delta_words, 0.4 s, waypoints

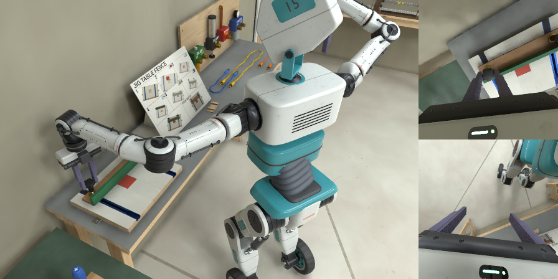R 464 672 1431, 0 100 -1, -88 0 -48, 128. L -419 865 823, 0 100 0, 72 0 70, 36. Base. Camera 965, 0 63 77, 100 0 0

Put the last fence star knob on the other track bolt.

L left 1 down 8 tipaway 0 close 10 B500500500
